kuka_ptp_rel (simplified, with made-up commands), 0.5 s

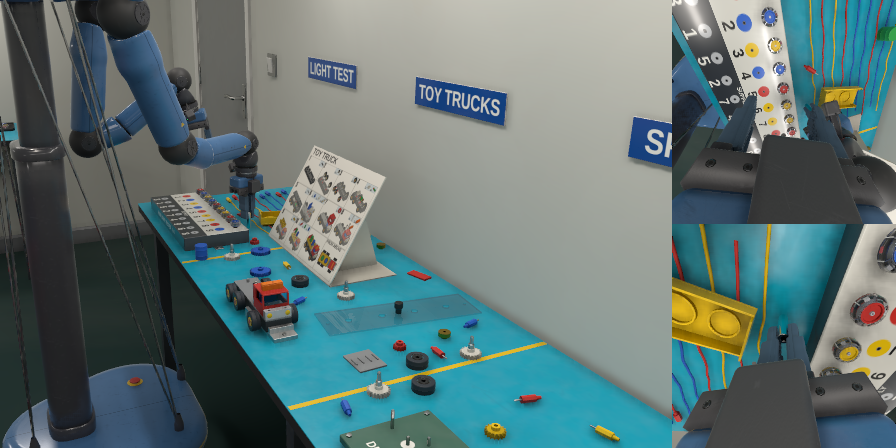R joints -39 20 68 0 -88 109, 453 81 43, 0 0 -100, -94 -34 0, 12. L joints 0 -15 142 0 -113 69, 350 215 226, 24 0 -97, 91 -36 23, 65. Torso joints 736. Base. Camera -191 -1847 668, 42 85 -31, 90 -44 1

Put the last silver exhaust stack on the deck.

R: PTP_REL {A1 4.98, A2 -5.54, A3 17.97, A4 0.51, A5 -12.66, A6 -9.62}
R: GRIP(0.5)
L: PTP_REL {A1 -0.10, A2 0.03, A3 -0.01, A4 -0.05, A5 -0.03, A6 0.07}
